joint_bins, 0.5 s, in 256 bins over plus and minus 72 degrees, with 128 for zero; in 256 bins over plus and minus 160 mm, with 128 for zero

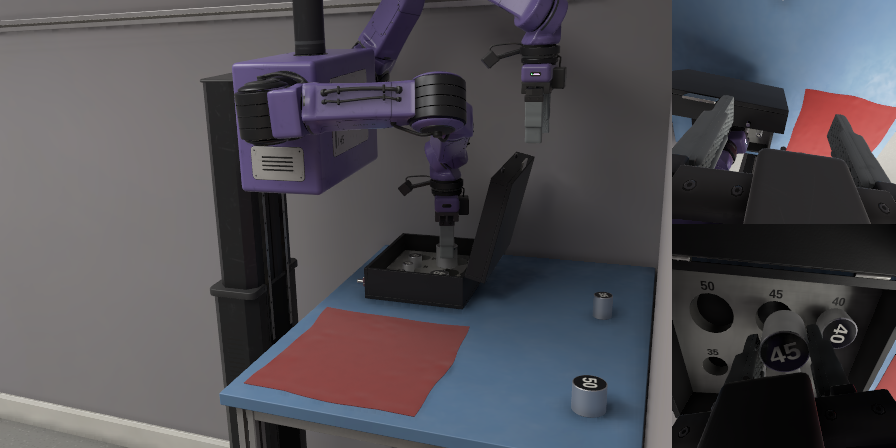R joints 94 -5 66 102 67 77 -109, 297 107 89, 0 0 -100, 25 -97 0, 44. L joints 150 -8 34 83 12 -81 60, 493 3 363, 0 0 -100, 0 -100 0, 94. Torso joints 816. Base. Camera 667 -1396 608, -37 89 -28, 93 37 -5

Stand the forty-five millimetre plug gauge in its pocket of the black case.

127 127 127 126 128 127 128 93 128 128 128 128 128 128 128 255 128 128 128 128
